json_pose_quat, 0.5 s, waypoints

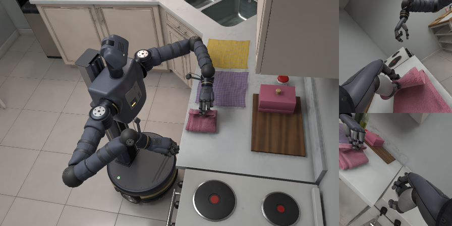R 470 -269 1052, 23 12 -97, 86 43 26, 29, tips 15 24 124, 24 69 125, 6 69 125, -10 40 66, -21 39 59. L 507 39 992, 14 -46 -87, -25 84 -49, 2, tips 14 -34 124, 25 -51 126, 7 -51 127, -10 -43 56, -22 -42 51. Base. Camera 892 -865 2196, -35 54 -77, 90 42 -11
{"right": {"position": [0.470, -0.269, 1.052], "rotation": [0.068, 0.520, 0.844, 0.110], "gripper": 0.029, "thumb": [0.015, 0.024, 0.124], "index": [0.024, 0.069, 0.125], "middle": [0.006, 0.069, 0.125], "ring": [-0.010, 0.040, 0.066], "little": [-0.021, 0.039, 0.059]}, "left": {"position": [0.507, 0.039, 0.992], "rotation": [0.037, -0.138, 0.958, -0.248], "gripper": 0.002, "thumb": [0.014, -0.034, 0.124], "index": [0.025, -0.051, 0.126], "middle": [0.007, -0.051, 0.127], "ring": [-0.010, -0.043, 0.056], "little": [-0.022, -0.042, 0.051]}, "base": [0.000, 0.000, 0.000]}

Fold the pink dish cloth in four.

{"right": {"middle": [0.007, 0.069, 0.125], "ring": [-0.010, 0.040, 0.065], "little": [-0.021, 0.040, 0.059]}, "left": {"position": [0.500, 0.060, 0.963], "rotation": [0.040, -0.134, 0.947, -0.290], "gripper": 0.000, "thumb": [0.024, -0.088, 0.088], "index": [0.014, -0.022, 0.110], "middle": [0.003, -0.023, 0.107], "little": [-0.021, -0.041, 0.051]}}
